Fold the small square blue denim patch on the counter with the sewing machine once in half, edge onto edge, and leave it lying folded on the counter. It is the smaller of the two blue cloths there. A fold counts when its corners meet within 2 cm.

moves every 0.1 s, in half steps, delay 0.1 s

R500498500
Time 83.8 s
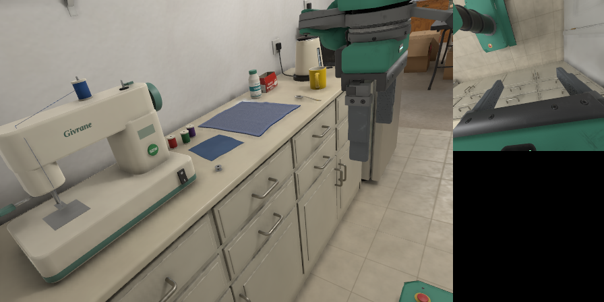C526 R542546338500600500437500423110e591446350

R491496512
R476498533501502502500
R457502560505504505500
R444504582506504508500
R439508595506504508500
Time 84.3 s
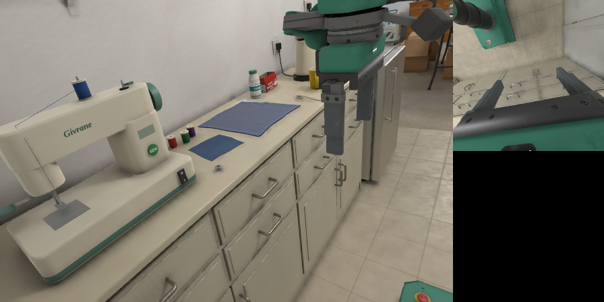C526 R536546347497600502435500424110e588447353

R436514598507504506460
R439520597509504506460
R436520598508504508468
R437520596508504508500
R435524596508504508500
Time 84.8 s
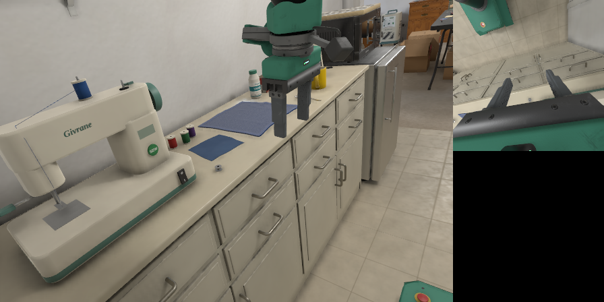C526 R519551372492599508433500426069e576452365

R437530596508506508500
R439528595508506510500
R437532594508504510500
R437532594508504508500
R440536593508504508500
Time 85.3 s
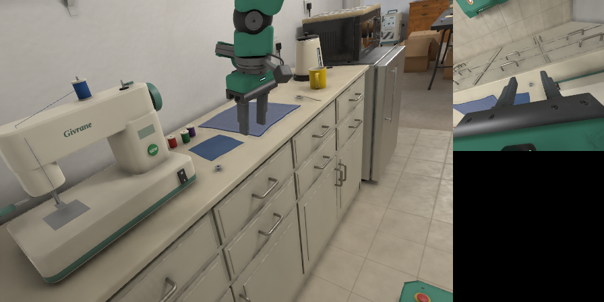C526 R502558396486598514430501429048e563460379

R439540595510504509500
R440538591508504510500
R440540589508504508500
R438540590508506510500
R440544589508506510500
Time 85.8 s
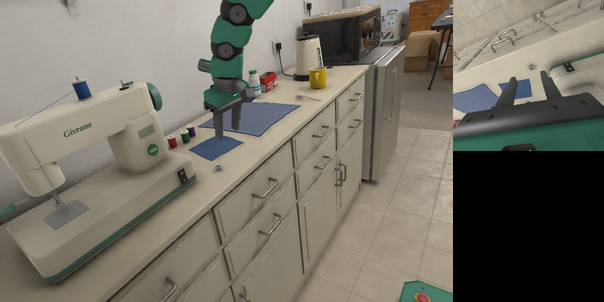C526 R486569421482596521427501432048e551474393

R440546589508504510500
R441550585508504508500
R445548578508504508500
R456546568508504508500
R463534553506502508500
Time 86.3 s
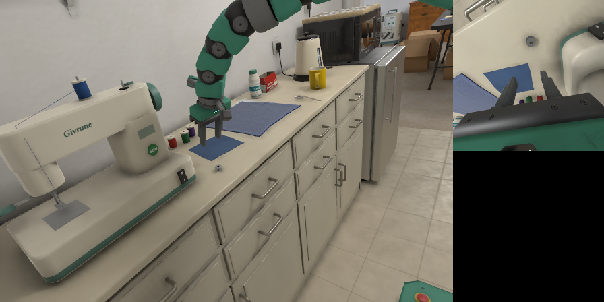C526 R471581442477593528424501435048e539492407

R473532539505502505500
R478520526
R489518514503500505500
R494508507
hold
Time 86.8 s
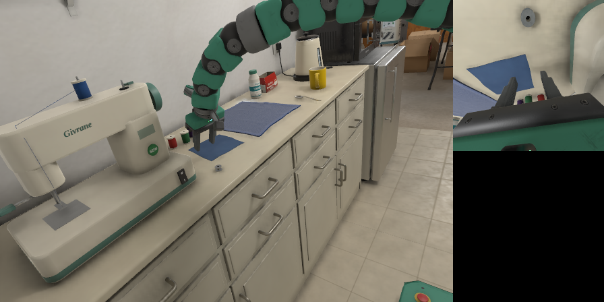C526 R465588451474591531423500436048e535504413

hold
hold
hold
hold
R502494499
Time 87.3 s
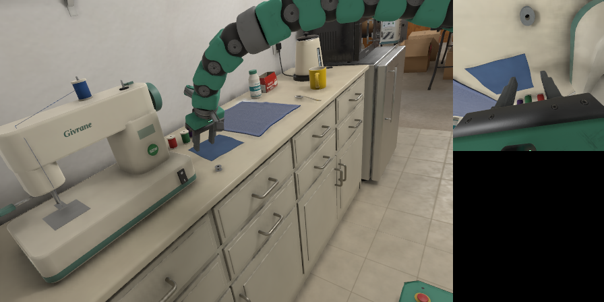C526 R465588451474591531423500436048e535504413

hold
hold
hold
R495502511
R488506526
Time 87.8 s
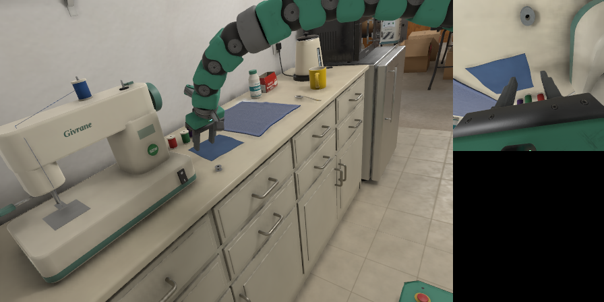C526 R465588451474591531423500436048e535504413

R481514545
R478518552
R483528547
R485524531
R494522517
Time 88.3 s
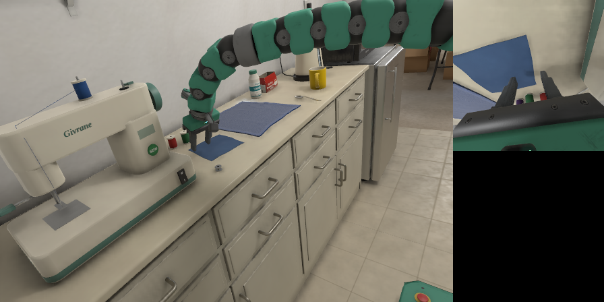C526 R460593462474591531423500436048e532515420

R498520510
R499516504
R500512500
R500508498
R500506498
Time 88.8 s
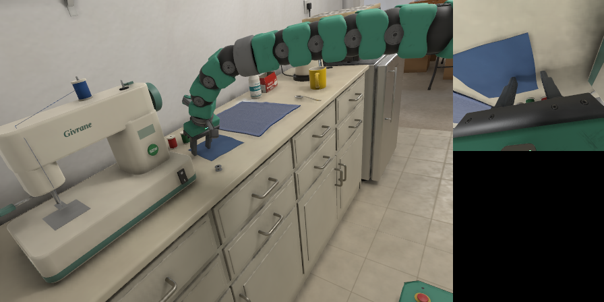C526 R459598464474591531423500436048e531522422

hold
hold
R502502500e496502493
R502504500e497504493
hold
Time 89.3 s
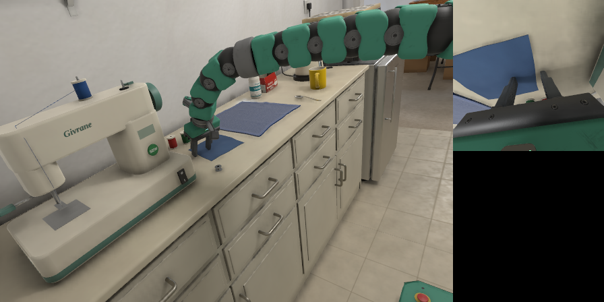C526 R459599464473591531423500436048e531523422

hold
R500502498500500500489
R500500498500500500477
hold
hold
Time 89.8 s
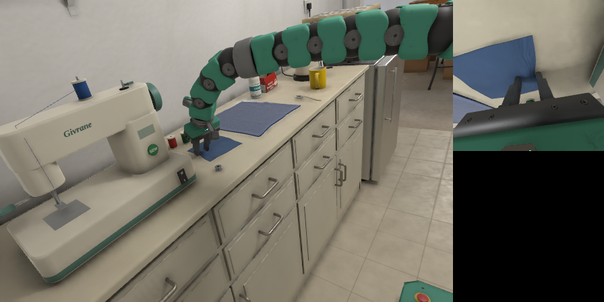C526 R459599464474591532423500436025e530523421

hold
hold
hold
hold
hold
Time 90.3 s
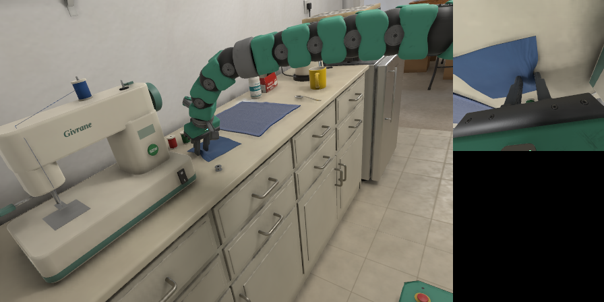C526 R459599464474591532423500436025e530523421

hold
hold
hold
hold
hold
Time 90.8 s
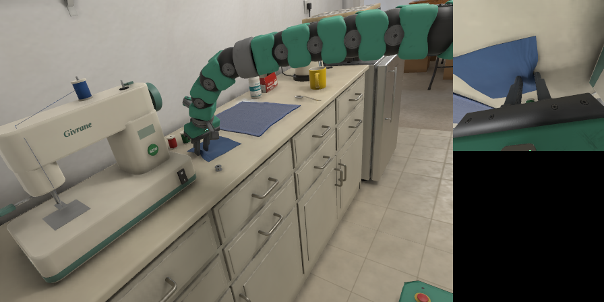C526 R459599464474591532423500436025e530523421

hold
hold
hold
hold
hold
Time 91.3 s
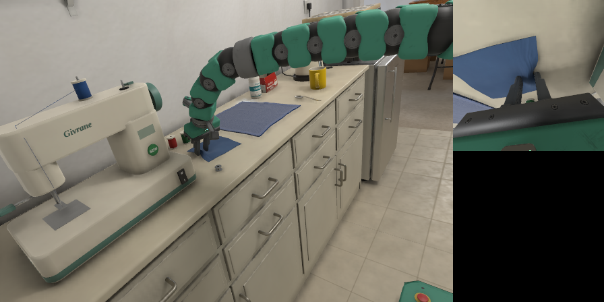C526 R459599464474591532423500436025e530523421

hold
hold
hold
hold
hold
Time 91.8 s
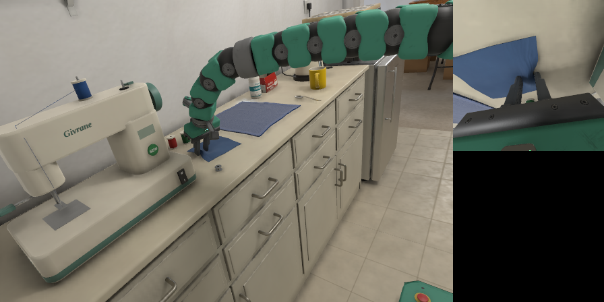C526 R459599464474591532423500436025e530523421

hold
hold
hold
hold
hold
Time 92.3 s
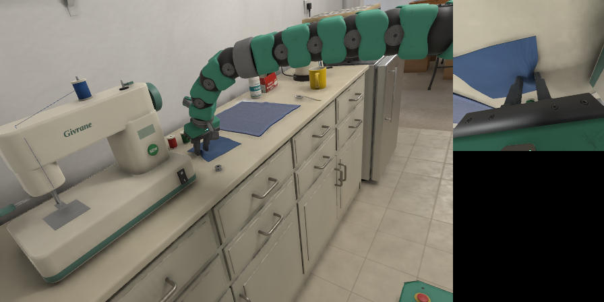C526 R459599464474591532423500436025e530523421

hold
hold
hold
hold
hold
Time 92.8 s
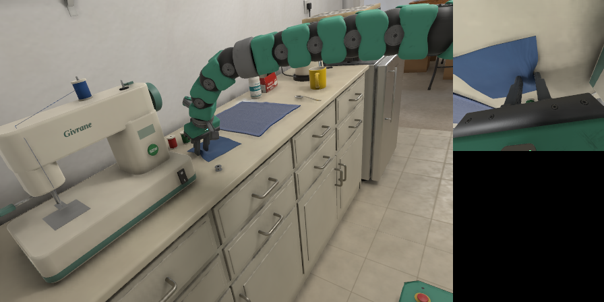C526 R459599464474591532423500436025e530523421

hold
hold
hold
hold
hold
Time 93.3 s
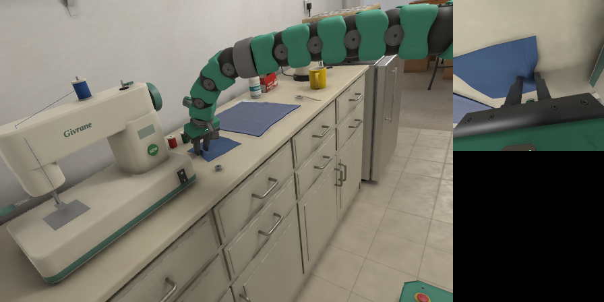C526 R459599464474591532423500436025e530523421

hold
hold
hold
hold
hold
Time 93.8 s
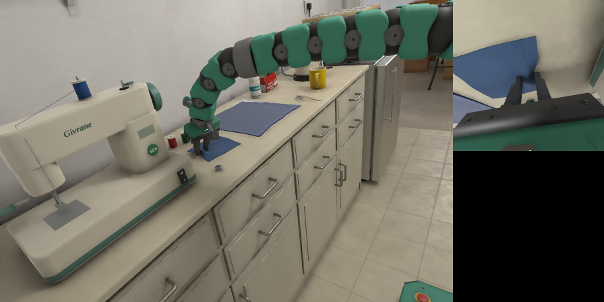C526 R459599464474591532423500436025e530523421

hold
hold
hold
hold
hold
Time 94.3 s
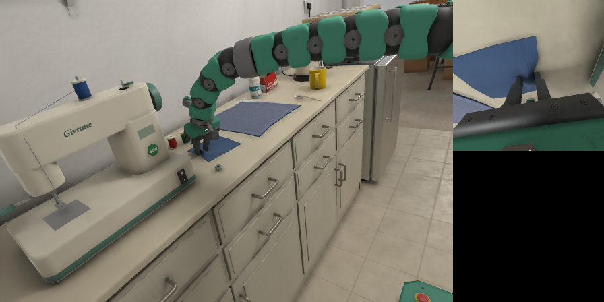C526 R459599464474591532423500436025e530523421

hold
hold
R500500498500500500490
R500500498500500500490
R500500498498500500490
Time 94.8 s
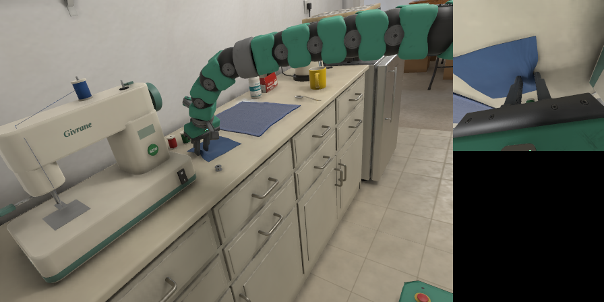C526 R459599464474591532423500436018e530523421

R500500498498500500497
hold
hold
R500500498500500500494
R500500498500500500494
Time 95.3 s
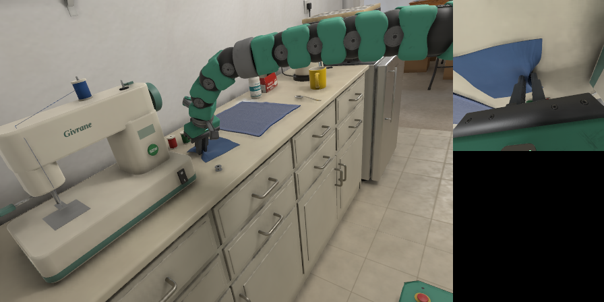C526 R459599464474591531423500436004e530523421

R500500498500500500495
hold
R500498498
R500490498497500503500
R500476498496500509500
R502460500490500518500
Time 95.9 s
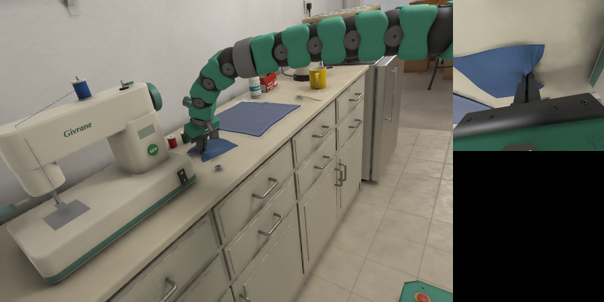C526 R459599464474591531423499436003e531522421

R504450501485500527500
R511446507482502533500
R518454510480502534500
R525464518480502534500
R528474523480502532500
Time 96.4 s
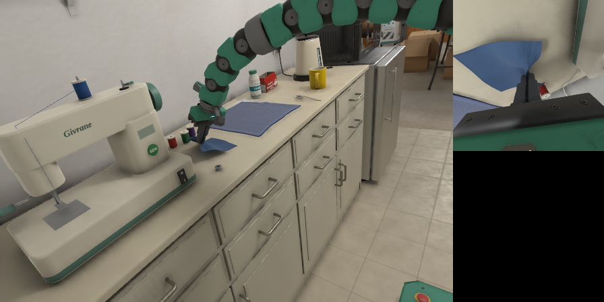C526 R461588465453586520426473439003e541506428

R535490525482502527500
R535500527483500521500
R528506521486498515500
R519510517491500510500
R510506509497500505500
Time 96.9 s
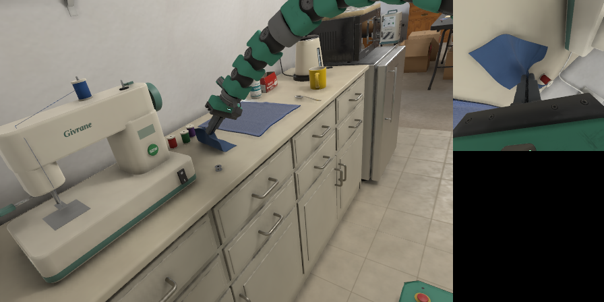C526 R469587471435576507434448445003e555504441

hold
hold
hold
R502498500
R505504503498504501500
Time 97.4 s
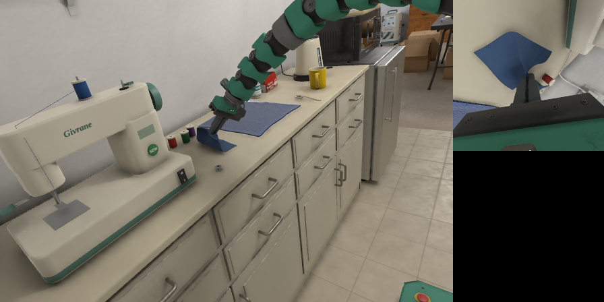C526 R470588473433574506435446446003e557505442

R509512506495506505500
R510518509492508506500
R511520507490508506500
R507518504492506506500
R505512503495506505500
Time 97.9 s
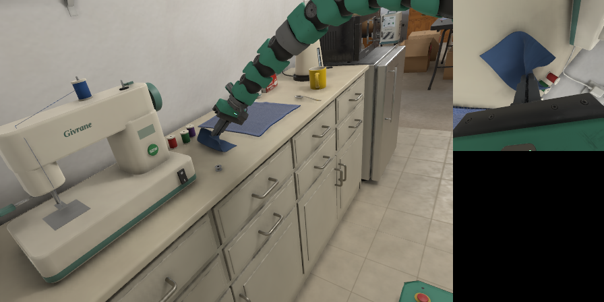C526 R472592474431572505435440454003e559511444

R502504500
hold
hold
hold
R500498500500500500514
hold
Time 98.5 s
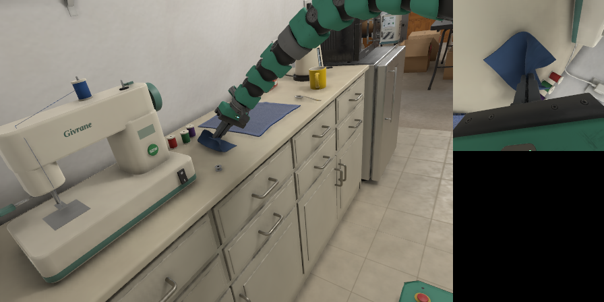C526 R472594475430571506435439456003e559512443

hold
R502496499
R502496499500500500515
R504494501503500495500
R509492504509500488515
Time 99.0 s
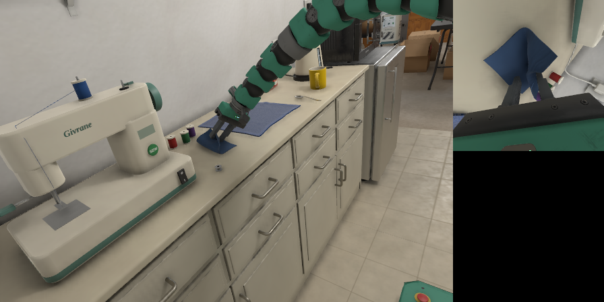C526 R472594475430571506434439456032e559512444

R515490507512500482500
R518488510513500478503
R520486511514500476500
R520482511516500477500
R520468503513500478500
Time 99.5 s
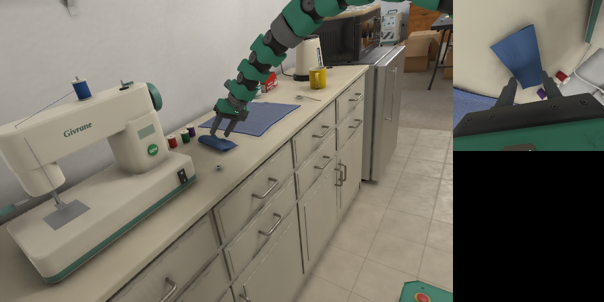C526 R476591477443581515425457450050e555503442

R523456491510500482540
R529448474513500480540
R534446459516498477521
R537450447516498475500
R542460444514500475500
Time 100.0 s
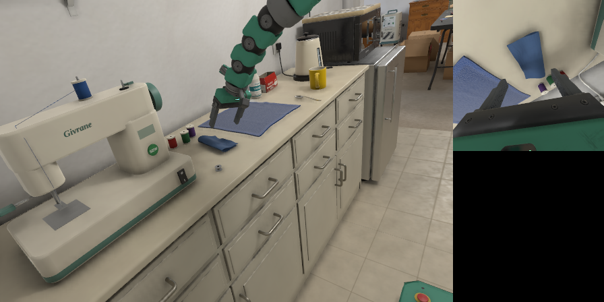C526 R483580472459587526419479445100e554491431

R537468445514500476500
R532474452513500480500
R523484462507500485500
R515488473504500491500
R505492487
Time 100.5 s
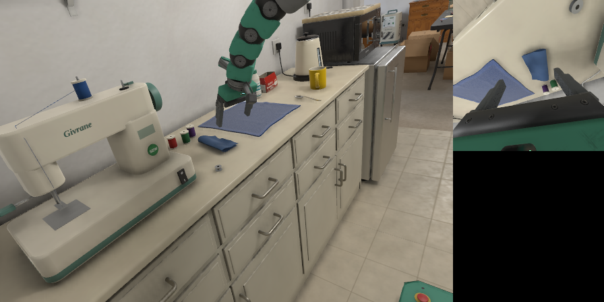C526 R492574460474590536417499444100e554482412

R501494494500500498500
R500496498
hold
hold
hold
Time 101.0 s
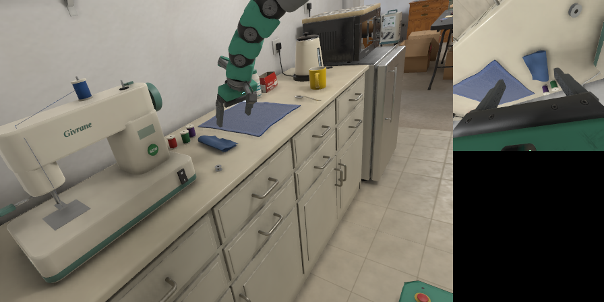C526 R492574459475590537417500444100e553482411

hold
hold
hold
hold
hold
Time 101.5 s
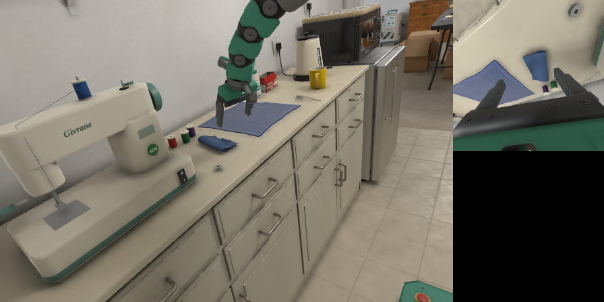C526 R492574459475590537417500444100e553482411

hold
hold
hold
hold
hold
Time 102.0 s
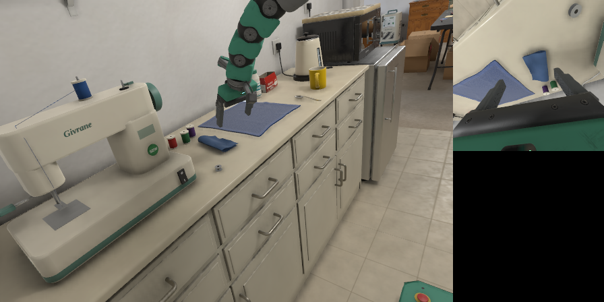C526 R492574459475590537417500444100e553482411

done
